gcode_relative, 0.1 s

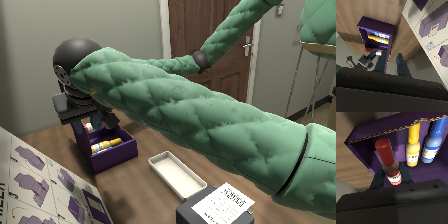R 820 -399 81, 39 10 -91, -24 97 1, 35. L 838 -134 212, 12 -56 -82, 97 25 -2, 26. Base. Camera 804 374 451, -31 -85 -42, -93 36 -6

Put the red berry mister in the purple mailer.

T1 G91 G1 X2.0 Y0.5 Z-13.9 A0.0 B0.0 C0.0 S25.5
T2 G91 G1 X0.3 Y-0.1 Z-0.3
